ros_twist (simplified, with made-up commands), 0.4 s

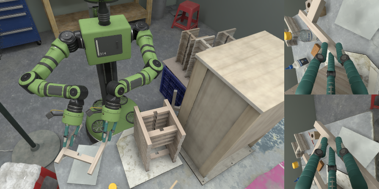R 601 -304 207, 59 -42 -68, -78 -50 -37, 21. L 629 -140 208, 52 -38 -76, -82 -48 -32, 21. Camera 1057 -150 976, -61 25 -75, 33 94 4

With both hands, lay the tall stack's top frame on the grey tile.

right_twist: {linear: {x: -0.016, y: -0.032, z: -0.215}, angular: {x: -0.01, y: -0.01, z: -0.20}}
right_gripper: {position: 0.000}
left_twist: {linear: {x: 0.018, y: -0.040, z: -0.216}, angular: {x: 0.01, y: -0.01, z: -0.18}}
left_gripper: {position: 0.000}
